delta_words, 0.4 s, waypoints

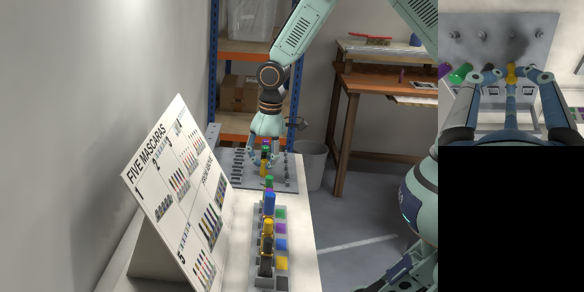R 148 517 1061, 0 100 0, -59 0 -80, 17, tips 0 -15 146, 14 8 146, -15 9 146. Base. Camera 559, 2 41 91, 100 -4 0

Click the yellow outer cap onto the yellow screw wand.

R left 2 up 30 near 17 close 14t500514493i482490489m518489489 B500500500
